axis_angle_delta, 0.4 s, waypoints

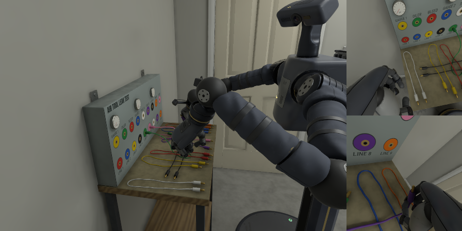R 564 -188 882, 0 3 -100, 48 -88 -3, 0, tips 16 42 106, 19 50 108, 7 45 62, -10 44 55, -22 42 50. L 451 362 1039, -22 -39 -89, -94 -17 31, 11, tips 17 -28 106, 18 -65 108, 7 -43 75, -10 -40 66, -22 -39 60. Base. Camera 369 932 1369, 22 -91 -35, -98 -22 -5

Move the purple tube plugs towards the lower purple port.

right position: 0.0 0.0 -2.3; rotation: -0.76 0.08 0.65 1.7; thumb: 0.6 2.4 -2.0; index: 0.7 -2.4 -2.2; middle: 0.0 0.0 0.0; ring: 0.0 0.0 -0.1; little: 0.0 0.0 0.0
left position: 0.0 0.0 0.0; gripper: 1.1; thumb: 0.0 0.1 0.0; index: 0.0 -0.1 0.0; ring: 0.0 0.0 0.1; little: 0.0 0.0 0.0
base: 0.0 0.0 0.0
